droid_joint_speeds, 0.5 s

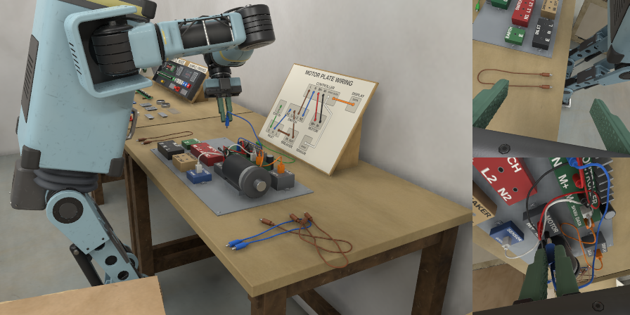R joints 115 10 -109 101 -80 100 10, 381 -91 158, -10 -49 -87, 98 -19 0, 10. L joints -26 56 62 130 124 -103 116, 212 380 250, 0 -70 -71, -100 -1 1, 99. Torso joints 479. Base. Camera -190 -1262 518, 43 83 -35, 89 -46 0

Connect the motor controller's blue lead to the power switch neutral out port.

[-0.25, -0.53, -0.35, -0.27, -0.13, -0.02, -0.04, 1.00, 0.00, 0.00, 0.00, 0.00, 0.00, 0.00, 0.00, 0.10, 0.001, 0.000, 0.000, 0.000]
